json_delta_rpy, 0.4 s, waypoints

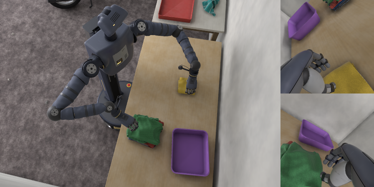R 458 -252 972, 30 7 -95, 93 22 31, 20, tips 15 29 124, 21 65 126, 4 65 125, -13 65 121, -27 66 109. L 535 270 848, -7 10 -99, -53 84 12, 40, tips 15 -19 124, 21 -74 125, 4 -74 125, -13 -75 122, -28 -77 109. Base. Camera 837 -553 2382, -32 32 -89, 74 67 -2

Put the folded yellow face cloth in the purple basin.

{"right": {"position": {"x": -0.1, "y": 0.0, "z": 0.0}, "thumb": {"thumb_x": -0.1, "thumb_y": -0.6, "thumb_z": 0.0}, "index": {"index_x": 0.0, "index_y": -0.1, "index_z": 0.0}, "middle": {"middle_x": 0.0, "middle_y": -0.1, "middle_z": 0.0}, "ring": {"ring_x": 0.0, "ring_y": -0.4, "ring_z": 0.4}, "little": {"little_x": 0.1, "little_y": 0.0, "little_z": 0.0}}, "left": {"position": {"x": -1.3, "y": -7.2, "z": -3.8}, "rotation": {"roll": 0.9, "pitch": 0.8, "yaw": 0.0}, "thumb": {"thumb_x": 0.1, "thumb_y": 0.2, "thumb_z": 0.0}, "index": {"index_x": 0.0, "index_y": -0.1, "index_z": 0.0}, "middle": {"middle_x": 0.0, "middle_y": -0.1, "middle_z": 0.0}, "ring": {"ring_x": 0.0, "ring_y": -0.1, "ring_z": 0.0}, "little": {"little_x": 0.1, "little_y": -0.2, "little_z": 0.0}}}
